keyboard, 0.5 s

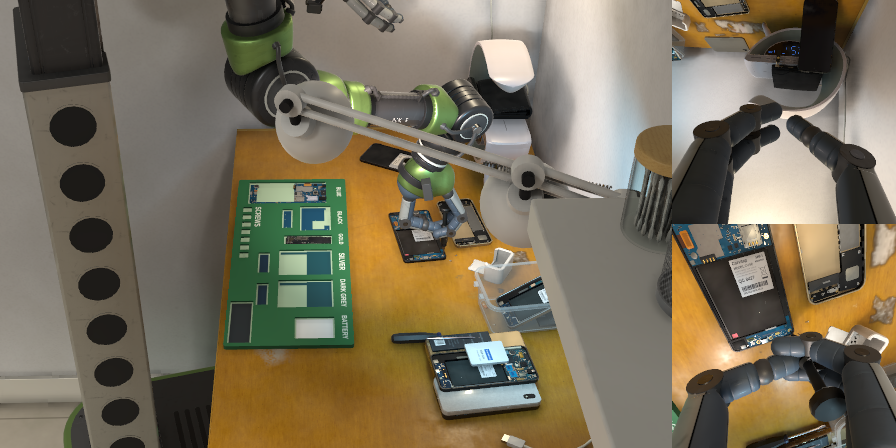R 169 1008 1367, 19 98 -2, 98 -20 0, 0, tips 0 4 125, 12 -1 128, -12 4 128. L 99 752 1655, 77 64 -8, 8 4 100, 4, tips 0 11 146, 12 -10 147, -12 -10 147. Base. Camera 1054, 0 58 81, 100 0 0

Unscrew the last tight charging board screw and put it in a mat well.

R> d12 s12 q64
